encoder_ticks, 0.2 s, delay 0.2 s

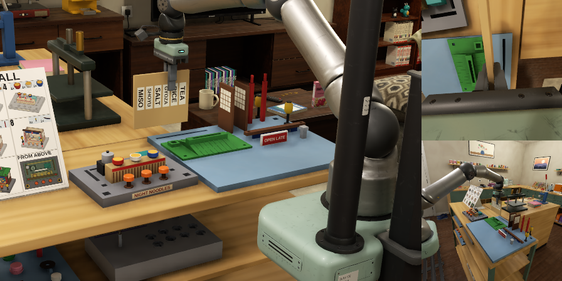R joints 6 51 31 59 -24 75 -70, 697 105 182, 0 1 -100, 100 2 0, 8. Torso joints 579. Base. Camera -898 950 701, 80 -49 -35, -51 -86 4
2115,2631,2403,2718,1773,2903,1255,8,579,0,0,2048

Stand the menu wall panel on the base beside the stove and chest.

2037,2577,2417,2818,1790,2857,1355,0,579,0,0,2048
